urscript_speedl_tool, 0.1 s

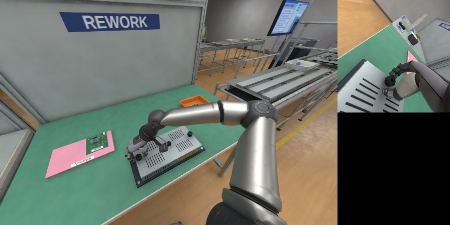R -125 442 248, 1 100 0, -96 1 -27, 33, tips 13 16 104, 20 62 105, 5 62 105, -9 34 56. Base. Camera 1307, 0 63 77, 100 0 0

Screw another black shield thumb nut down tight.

speedl(in_tool([0.000, 0.000, 0.000, -0.07, -0.04, -2.03]), a=5)
rq_move(149)
set_thumb([0.000, 0.000, 0.000])
set_index([0.000, 0.000, 0.000])
set_middle([0.000, 0.000, 0.000])
set_ring([0.000, 0.000, 0.000])
set_base([0.000, 0.000, 0.00])
